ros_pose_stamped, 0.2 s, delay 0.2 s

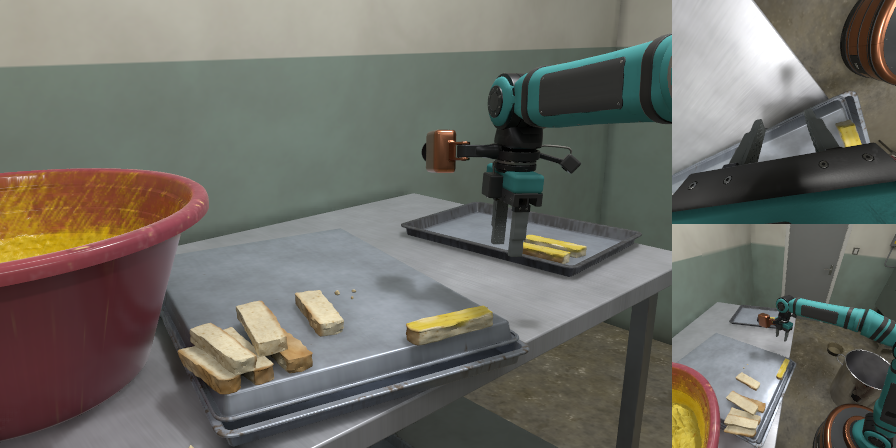R 728 236 138, -1 5 -100, -96 -28 0, 56. Camera -231 387 442, 95 12 -27, 12 -99 -3
pose: {position: {x: 0.7279, y: 0.2360, z: 0.1381}, orientation: {x: -0.798, y: 0.602, z: 0.022, w: 0.018}}
gripper: {position: 0.0556}

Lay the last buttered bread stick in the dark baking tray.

pose: {position: {x: 0.6190, y: 0.2833, z: 0.1419}, orientation: {x: -0.872, y: 0.490, z: 0.005, w: 0.000}}
